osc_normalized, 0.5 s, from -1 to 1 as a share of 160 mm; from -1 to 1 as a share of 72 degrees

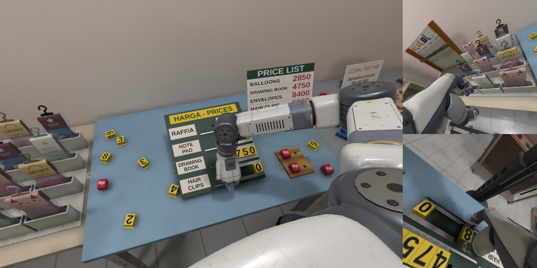R 375 -302 55, 33 -9 -94, -90 27 -34, 30, tips 15 25 124, 24 69 125, 6 69 125, -10 43 56, -22 42 51. L 470 390 264, 0 1 -100, -97 -25 0, 37, tips 15 -20 124, 24 -73 125, 6 -73 125, -10 -41 66, -21 -39 59. Base. Head -31 49. Camera 117 -40 696, 56 -33 -76, -51 -86 0

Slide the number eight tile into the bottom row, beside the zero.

[-0.037, -0.097, -0.018, 0.000, 0.000, 0.000, 0.70, -0.004, -0.005, 0.007, 0.000, 0.000, 0.000, 0.000, 0.000, 0.000, 0.000, 0.000, 0.000, 0.000, 0.000, 0.000, 0.000, 0.000, 0.000, 0.000, 0.000, 0.000, 0.22, 0.000, 0.000, 0.000, 0.000, 0.000, 0.000, 0.000, 0.000, 0.000, 0.000, 0.000, 0.000, 0.000, 0.000, 0.000, 0.000, 0.000, 0.000, 0.000, 0.000]
